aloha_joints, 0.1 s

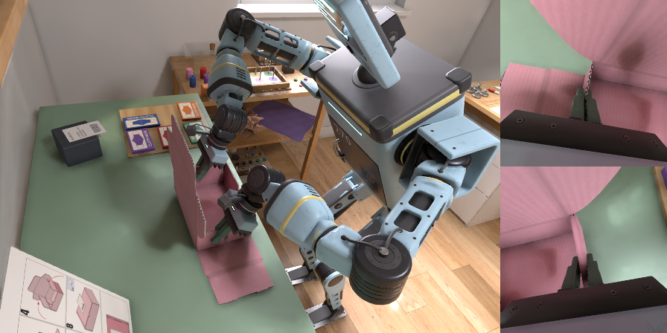R joints 143 23 -125 109 -107 58 -91, 559 -107 57, 44 -1 -90, 5 -100 3, 13. L joints 113 35 -93 112 -134 79 -95, 571 123 44, 56 -1 -83, 2 -100 3, 2. Torso joints 340. Base. Camera 750 637 760, -33 -68 -65, -93 35 10
[1.978, 0.609, -1.631, 1.962, -2.331, 1.374, -1.660, 0.02, 2.503, 0.401, -2.182, 1.897, -1.876, 1.004, -1.591, 0.12, 0.340, 0.000, 0.000, 0.000]

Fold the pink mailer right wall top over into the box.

[1.980, 0.604, -1.637, 1.957, -2.337, 1.387, -1.658, 0.00, 2.505, 0.393, -2.186, 1.896, -1.876, 1.017, -1.593, 0.07, 0.340, 0.000, 0.000, 0.000]
